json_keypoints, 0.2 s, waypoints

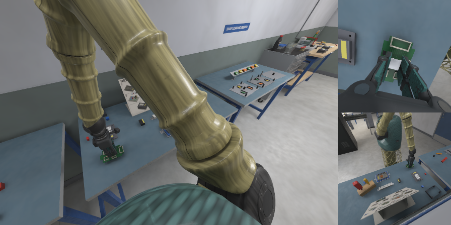R 590 -50 903, 1 1 -100, -96 28 0, 25. Base. Head -43 42. Camera 110 -56 1514, 54 -51 -67, -68 -73 0
{"arm": {"points": [589.6, -50.6, 1023.4, 611.9, -56.4, 903.5, 568.7, -43.7, 903.3]}, "base": [0.0, 0.0, 0.000], "head": [-0.751, 0.734]}

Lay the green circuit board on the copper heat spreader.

{"arm": {"points": [581.8, -99.0, 1027.2, 599.8, -103.7, 907.2, 564.7, -93.7, 907.1]}, "base": [0.1, 0.0, 0.000], "head": [-0.749, 0.734]}
